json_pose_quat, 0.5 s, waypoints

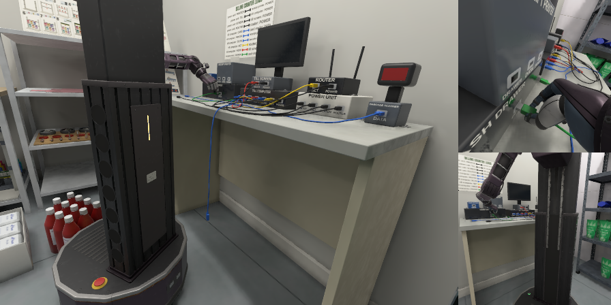R -120 -581 891, -22 -41 -89, -89 45 2, 3, tips 13 28 104, 14 50 106, 6 38 53, -9 36 47, -18 35 42. Base. Camera -684 530 939, 36 -88 -31, -92 -40 6
{"arm": {"position": [-0.120, -0.581, 0.891], "rotation": [0.208, 0.510, -0.826, 0.119], "gripper": 0.003, "thumb": [0.013, 0.028, 0.104], "index": [0.014, 0.050, 0.106], "middle": [0.006, 0.038, 0.053], "ring": [-0.009, 0.036, 0.047], "little": [-0.018, 0.035, 0.042]}, "base": [0.000, 0.000, 0.000]}

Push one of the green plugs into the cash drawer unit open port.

{"arm": {"position": [-0.121, -0.584, 0.889], "rotation": [0.237, 0.504, -0.819, 0.136], "gripper": 0.000, "thumb": [0.015, 0.042, 0.100], "index": [0.016, 0.034, 0.099], "middle": [0.006, 0.037, 0.053], "ring": [-0.009, 0.036, 0.046], "little": [-0.018, 0.034, 0.043]}}
